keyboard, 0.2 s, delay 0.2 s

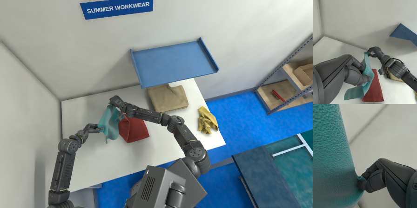R -261 1027 545, -49 79 37, -63 -62 48, 1, tips 16 26 105, 19 40 105, 6 39 106, -11 38 102, -23 47 92. L -271 916 317, 85 46 26, 45 -36 -82, 0, tips 14 -34 105, 19 -48 107, 4 -43 107, -10 -38 102, -23 -40 92. Base. Camera 1214, 5 88 47, 100 -6 0

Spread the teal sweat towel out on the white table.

R> d7 r2 s7 q3 x1 L> d22 f4 s7
